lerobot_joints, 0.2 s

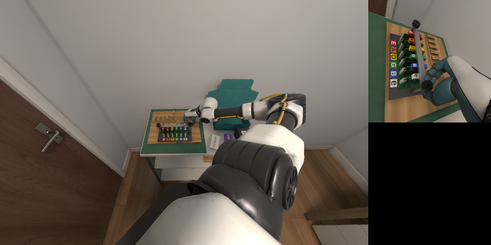R joints -35 78 106 56 -24 17, 370 -476 124, -1 1 -100, 98 18 -1, 17, tips 15 31 124, 24 62 124, 6 63 124, -10 43 56, -22 41 51. Torso joints 456. Base. Head -47 49. Camera 41 -63 753, 44 -48 -76, -74 -68 0
{"j1.pos": -34.5, "j2.pos": 77.6, "j3.pos": 106.2, "j4.pos": 56.4, "j5.pos": -24.5, "j6.pos": 17.1, "grip.pos": 17, "thumb_x.pos": 14.7, "thumb_y.pos": 30.9, "thumb_z.pos": 124.3, "index_x.pos": 23.9, "index_y.pos": 61.6, "index_z.pos": 124.5, "middle_x.pos": 5.5, "middle_y.pos": 63.2, "middle_z.pos": 123.9, "ring_x.pos": -10.1, "ring_y.pos": 42.9, "ring_z.pos": 55.8, "little_x.pos": -21.7, "little_y.pos": 41.4, "little_z.pos": 50.9, "t1.pos": 456.3, "forward.pos": 0.0, "left.pos": 0.0, "turn_left.pos": 0.0, "pan.pos": -47.4, "tilt.pos": 49.4}

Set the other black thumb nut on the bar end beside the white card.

{"j1.pos": -34.3, "j2.pos": 73.2, "j3.pos": 107.9, "j4.pos": 38.4, "j5.pos": -29.9, "j6.pos": 38.9, "grip.pos": 2, "thumb_x.pos": 17.6, "thumb_y.pos": 54.8, "thumb_z.pos": 115.4, "index_x.pos": 21.9, "index_y.pos": 51.4, "index_z.pos": 121.0, "middle_x.pos": 5.4, "middle_y.pos": 51.8, "middle_z.pos": 119.2, "ring_x.pos": -10.2, "ring_y.pos": 43.2, "ring_z.pos": 55.5, "little_x.pos": -21.2, "little_y.pos": 41.0, "little_z.pos": 51.4, "t1.pos": 456.2, "forward.pos": -0.1, "left.pos": 0.0, "turn_left.pos": 0.0, "pan.pos": -47.4, "tilt.pos": 49.4}
